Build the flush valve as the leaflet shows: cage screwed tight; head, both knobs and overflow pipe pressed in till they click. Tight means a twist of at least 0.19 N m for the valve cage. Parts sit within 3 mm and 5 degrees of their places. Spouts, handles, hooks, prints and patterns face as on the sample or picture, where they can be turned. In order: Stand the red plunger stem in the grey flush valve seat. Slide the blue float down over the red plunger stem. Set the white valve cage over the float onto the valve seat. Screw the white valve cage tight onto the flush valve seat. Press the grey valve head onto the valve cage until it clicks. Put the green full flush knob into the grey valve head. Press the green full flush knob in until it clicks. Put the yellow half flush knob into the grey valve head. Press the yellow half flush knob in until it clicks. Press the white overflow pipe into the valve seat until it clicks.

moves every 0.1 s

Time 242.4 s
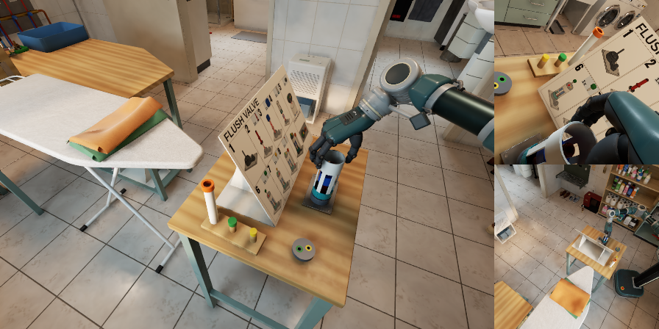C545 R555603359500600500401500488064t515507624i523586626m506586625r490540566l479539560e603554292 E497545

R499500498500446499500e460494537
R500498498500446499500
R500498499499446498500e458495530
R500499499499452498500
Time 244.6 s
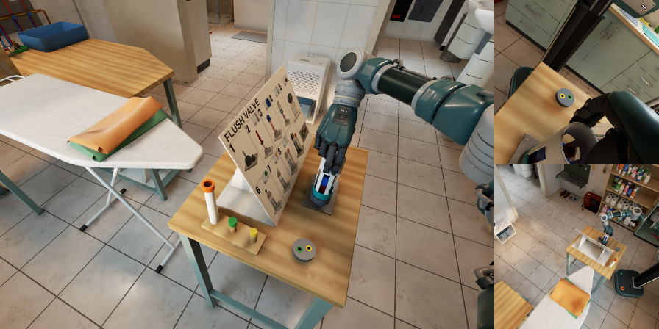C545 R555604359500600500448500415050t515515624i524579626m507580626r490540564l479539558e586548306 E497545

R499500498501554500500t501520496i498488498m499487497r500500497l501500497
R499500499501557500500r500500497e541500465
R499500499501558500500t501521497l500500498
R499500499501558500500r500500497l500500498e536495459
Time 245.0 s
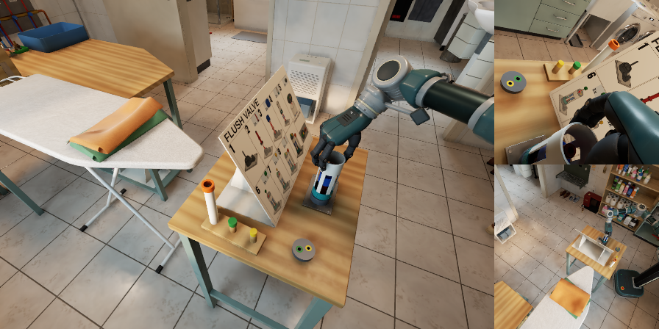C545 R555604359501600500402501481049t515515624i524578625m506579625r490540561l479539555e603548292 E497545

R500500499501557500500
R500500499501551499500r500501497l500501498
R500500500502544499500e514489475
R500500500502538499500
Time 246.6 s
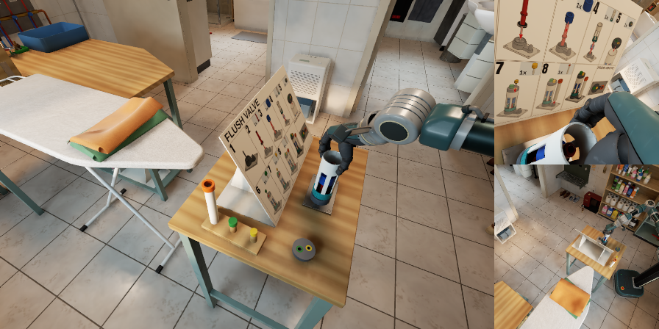C545 R555604359500600500470500595049t516515625i524578625m506579626r490543555l478542551e615544275 E497545

R501500500500545499500
R501499500500550499500
R501499499501555499500e472488536
R502499499501558499500
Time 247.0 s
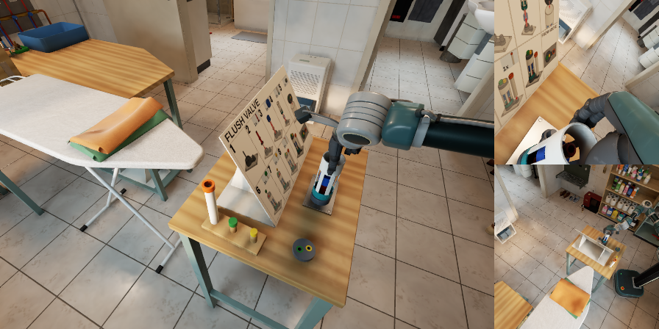C545 R555604359499600500537501593049t515515625i524578625m506579626r490543555l478542551e607541286 E497545

R502499499500559499500
R501499499500558499500e460497538
R501499498499558498500e460495533
R501500497499559499500t501522496i499491498e458490529
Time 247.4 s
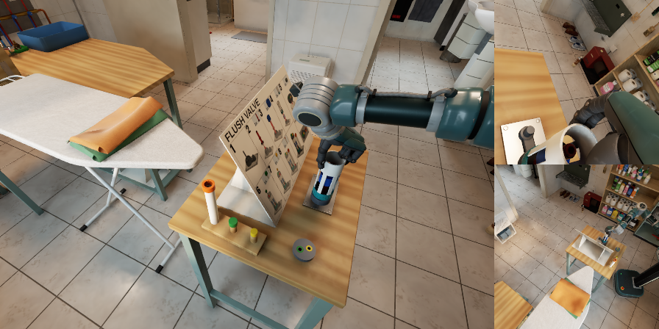C545 R555604359499600501598501521049t514514624i524577625m506578626r490543555l478542551e591538301 E497545

R500500497499559499500e461490523
R500499497499558499500e464493519
R500499497500550499500e473497514
R499499498500533499500
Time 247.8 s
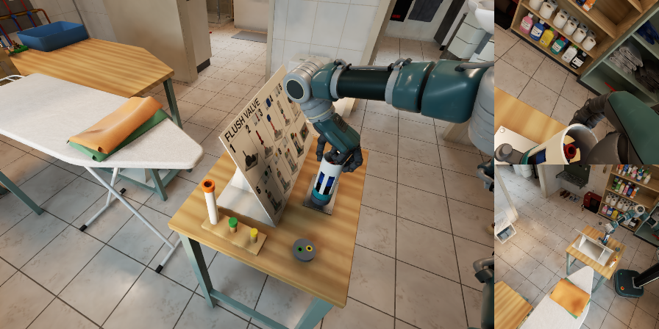C545 R556604359500600501582500443049t513513624i524576625m506578625r490543555l478542551e577534308 E497545

R499499498500520500500
R498499497499515500500e487493504
R499499497499512500500t504522496i499492499e480481503
R499499498
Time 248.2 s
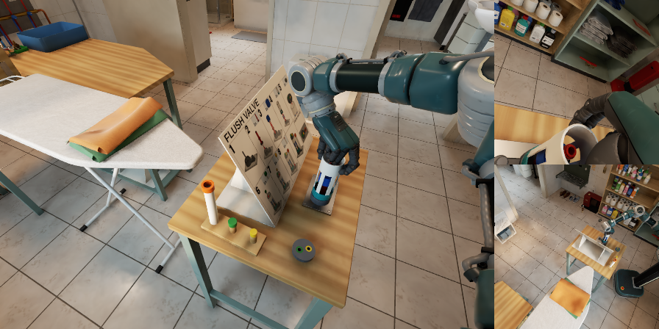C545 R555605359500600500565500424049t513513624i524576625m506578625r490543555l478542551e572531309 E497545

hold
R500499498500500500500
hold
hold
Rt501513499i499495500m500495499
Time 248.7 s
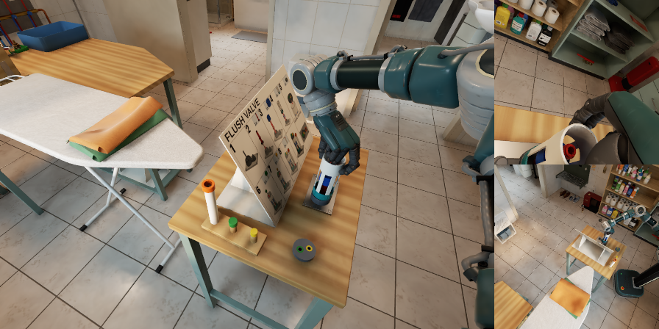C545 R555604359500600501564500423049t514514624i524577625m506578626r490543555l478542551e572530309 E497545

R499499498500498500500t500501500i500499500m500499500
R499499498500497500500t500499500i500501500m500501500
R499499499500495500500t500499500i500502500m500502500
R498499499499485499500t500499500i500503500m500503500
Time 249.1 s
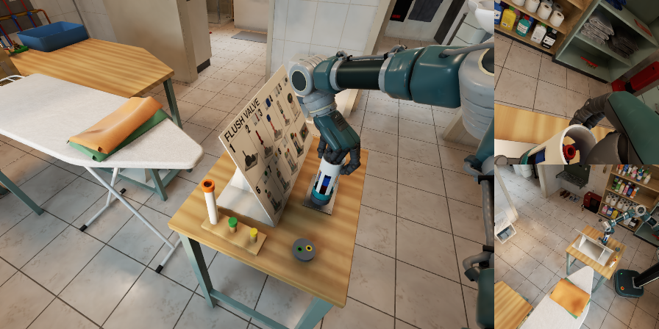C545 R555604359500600500569500427053t515511624i524578625m506579626r490543555l478542551e572530309 E497545

R498499499499473500500t500498500i500503500m500503500e500490497
R498499498500460500500t499494500i500507500m500507500r500499502l500499501
R499499498500451500500t500496500r500498506l501498505
R499500498499448500500t500498500r500498504l500498504e527497484
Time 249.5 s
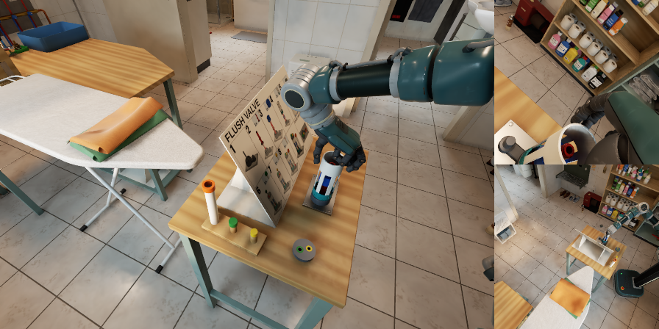C545 R555604359500600500598500482065t514506624i524585626m506586626r490542559l478540554e576525306 E497545

R499500500499447500500i500502500r500497504l501498506e537508482
R499500500500447500500t500501500r500498504e544518479
R499499499500447500500l501499504e547522474
R499499499500447500500
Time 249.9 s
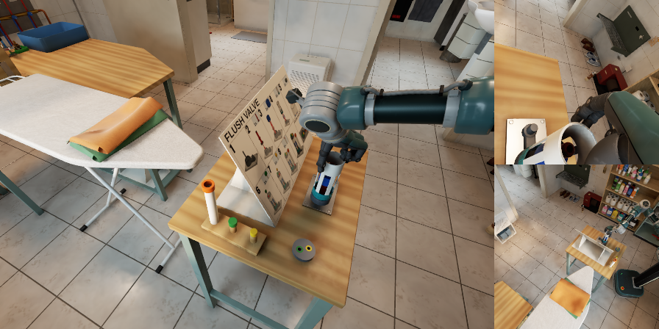C545 R555605359500600499587500550065t515507624i524586626m506587626r490539563l479539558e593530297 E497545

R499499499500447500500r500500502l500500501
R498499499500447500500
R499500499500448501500
R500500499499451501500r500501501
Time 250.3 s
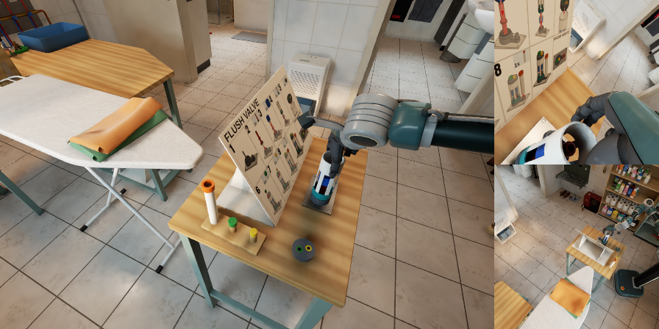C545 R555605359501600500516500599065t515507624i524586626m506587626r490539565l478539559e609537282 E497545

R500499499499455500500e518511475
R499499500500459501500
R499500500500462501500
R500500499500464501500
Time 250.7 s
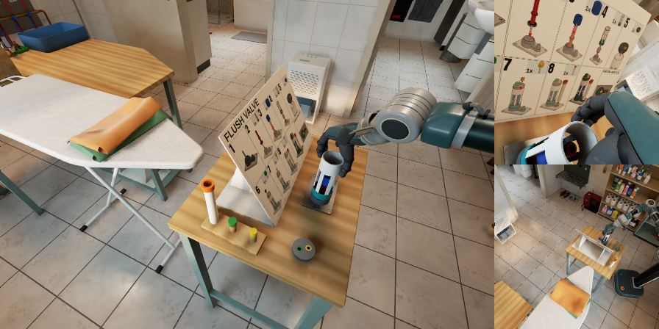C545 R554604359501600500463500593065t515507624i524586626m506587626r490540566l478539559e615541274 E497545

R499499499500464501500
R499500499500463500500
R499500499500463500500
R498500499499460500500
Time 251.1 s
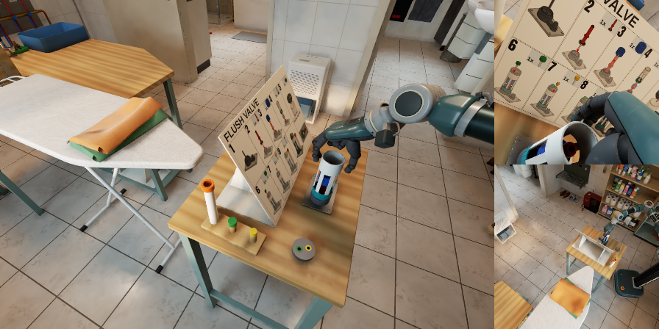C545 R555604359500600500421500561065t515507624i524586626m506587626r490540566l478539559e614545276 E497545

R498499499499455500500
R498499499500451500500e479506533
R499499499500448501500
R499499499500446500500e466503541
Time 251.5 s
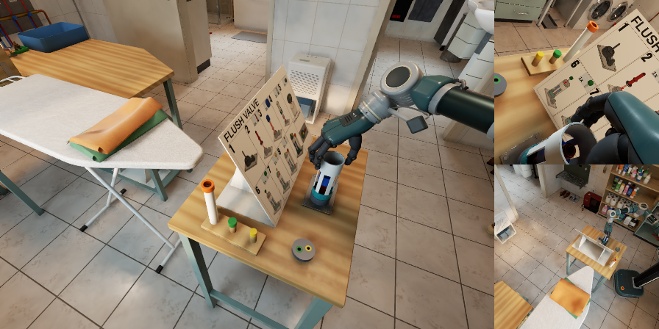C545 R555604359500600500400500495065t515507624i524586626m506587626r490540566l478539559e606548289 E497545

R499500499500446500500
R499499499500446500500e459500537
R499500498499446499500
R500498499500451499500
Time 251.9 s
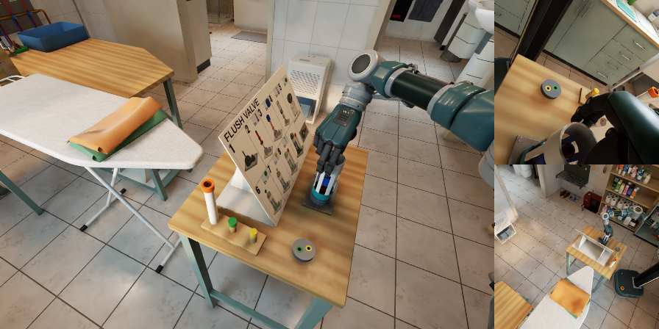C545 R554604359499600500442500418065t515507624i524586626m506587626r490540566l478539559e589548304 E497545

R500499499500461499500
R500499498500473498500
R500500498500487498500
hold
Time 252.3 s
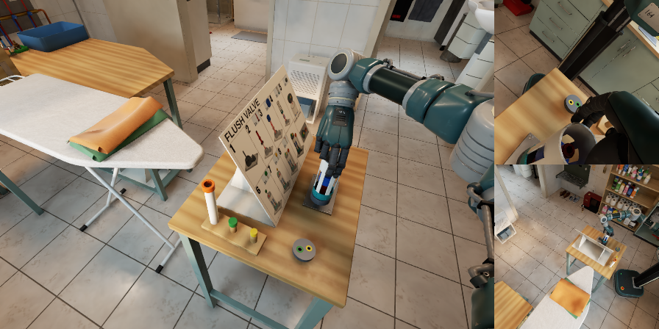C545 R555604359500600500472500404065t515507624i524586626m506587626r490540566l478539559e582549308 E497545

hold
hold
R498499499500501500500t500505500i500496500m500495500
Re497499502
R499499499500502500500i500495500m500495500
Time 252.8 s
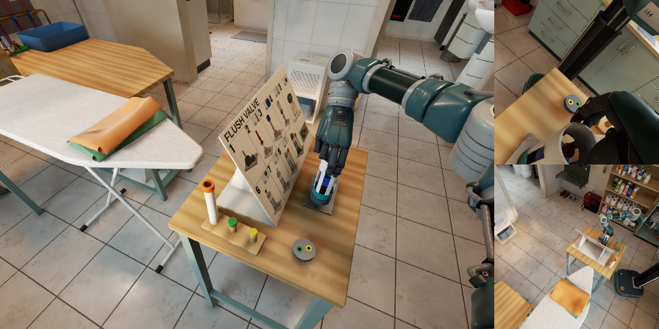C545 R555604359500600500470500404057t515511624i524583626m506582626r490540566l478539559e582548309 E497545

Rt500504500i500495500m500495500
R500499498500502500500t500504500i500495500m500495500
R499500498500504500500t500504500i500495500m500494500
R499500499500508500500t501503500i500499500m500498499
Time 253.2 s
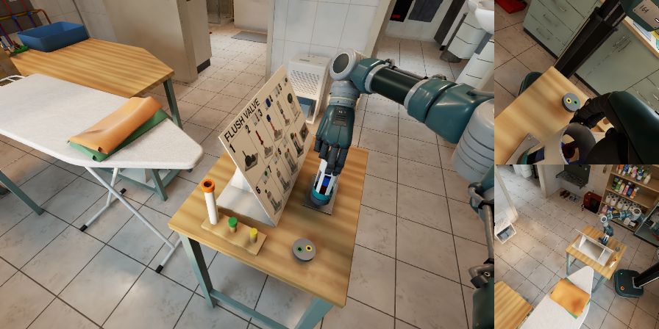C545 R555604359500600500465500406051t514513624i524579626m506579626r490540566l478539559e583548308 E497545

R499500499500513500500t502511499i499496499m500495498r500500498l501501498
R499500499501524500500t502519497i499492499m500492497r500500497e513500493
R499500498501535499500t502520497i499490499m500490498l501500497
R499499498501544499500t502521497i499489499m500489498r500500497l501500497
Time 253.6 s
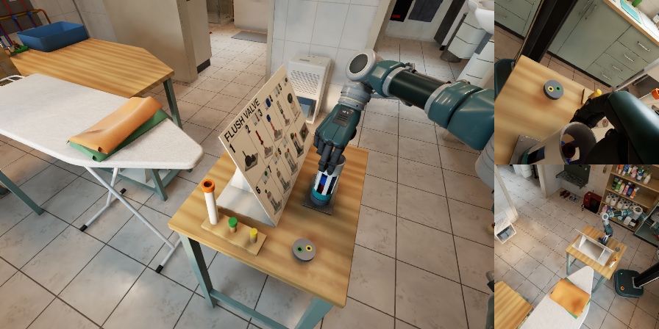C545 R555604359501600500431501428049t514514624i524579625m506578625r490540563l479539557e589548304 E497545

R499499498501551500500r500500497e536499472
R499500498501554500500r500500497l500500498
R500500498501554500500r500500497l500500498
R500500498501554500500e533496460
